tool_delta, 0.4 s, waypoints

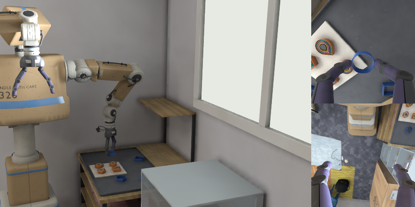R -487 268 1426, 0 100 0, 90 0 43, 126, tips 0 -74 146, 0 74 147. L -247 710 1943, 0 100 0, 28 0 96, 44, tips 0 30 146, 0 -30 146. Base. Camera 781, 0 21 98, 100 -1 0

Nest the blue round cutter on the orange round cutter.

R500500500500500500500 L464451517500500500486t500490498i500512497 B500500500
